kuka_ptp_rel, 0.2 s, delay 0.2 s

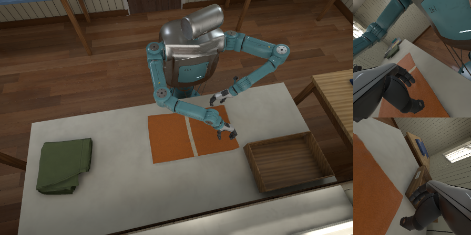R joints 97 8 -83 64 -94 51 145, 643 60 118, 34 -1 -94, 12 99 3, 48, tips 15 15 125, 21 78 125, 4 78 126. L joints 114 53 -110 125 109 -39 -30, 395 97 97, 1 -7 -100, 1 100 -7, 48, tips 15 -15 124, 21 -78 125, 4 -79 126. Torso joints 217. Base. Camera 975 -348 1208, -43 13 -89, 24 97 3

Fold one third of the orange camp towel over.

R: GRIP(48.5)
L: PTP_REL {A1 1.33, A2 -0.74, A3 -1.15, A4 -0.09, A5 1.42, A6 -0.66, A7 -1.64}
L: GRIP(48.3)
